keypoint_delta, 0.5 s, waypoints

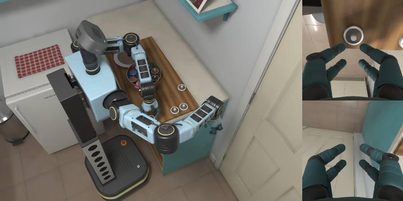R 268 1187 675, 9 99 6, -53 0 85, 26, tips 19 -21 131, 19 21 131, -19 21 131, -19 -21 131. L -44 1249 792, 5 99 -10, 90 0 44, 26, tips 18 21 131, 19 -21 131, -19 -21 131, -19 21 131. Base. Camera 1337, -3 81 58, 100 4 0

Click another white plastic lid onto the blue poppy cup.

R500500500498500503503500495t500500499i500500499m500500499r500500499 L503544501495500498503500502t500500500i500500500m500500500r500500500 B500500500
